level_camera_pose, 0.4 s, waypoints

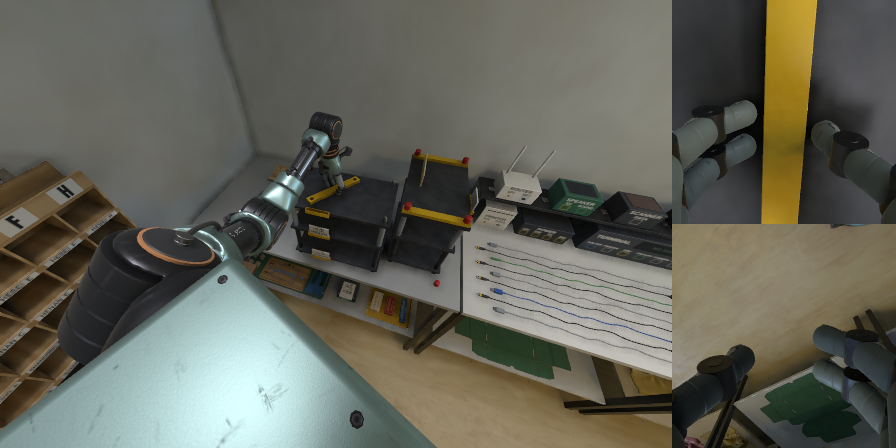R 344 730 -137, 17 98 -2, -61 12 78, 36, tips 0 -27 145, 12 26 147, -12 26 147. L -7 553 632, 9 99 9, 56 2 -83, 34, tips 0 26 145, 12 -25 147, -12 -25 146. Base. Head 40 50. Camera 1681, 0 77 64, 100 0 0
R586683216517598498439512578036t500500500i500500500m500500500 L498638408509599509556502417034t500500500i500500500m500500500 B500500500 E500500

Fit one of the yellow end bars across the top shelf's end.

L498639408509599509556502417010t500493500i500510500m500507500
